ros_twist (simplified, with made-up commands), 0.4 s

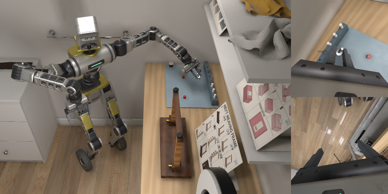R 376 -275 272, 0 0 -100, 0 100 0, 110. L 453 594 169, 61 28 -74, -20 -86 -48, 20. Base. Camera 1466 -664 1437, -58 45 -68, 62 79 0

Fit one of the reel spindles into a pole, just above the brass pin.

right_twist: {linear: {x: 0.000, y: 0.000, z: 0.000}, angular: {x: 0.00, y: 0.00, z: 0.00}}
right_gripper: {position: 0.110}
left_twist: {linear: {x: 0.023, y: -0.171, z: 0.005}, angular: {x: 0.51, y: 0.19, z: -0.49}}
left_gripper: {position: 0.000}
cmd_vel: {linear: {x: 0.000, y: 0.000}, angular: {z: 0.000}}
